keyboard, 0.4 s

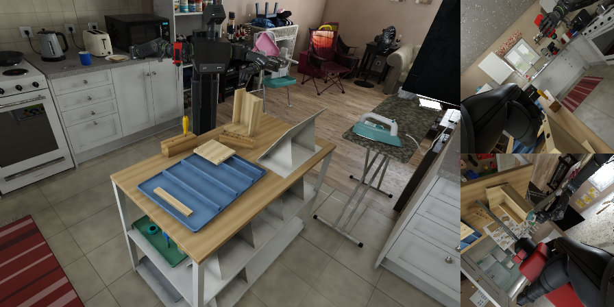R -255 429 1536, 34 4 -94, 93 10 35, 31, tips 13 -3 105, 21 44 100, 4 38 100, -12 40 99, -24 48 90. L 104 566 1572, -31 90 -29, 71 43 55, 0, tips 18 -38 68, 15 -40 105, 5 -37 62, -8 -33 56, -18 -32 50. Base. Camera 1646, 4 57 82, 100 -7 0

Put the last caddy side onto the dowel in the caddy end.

R> x15 L> d18 f1 w3 i6 q4 j1
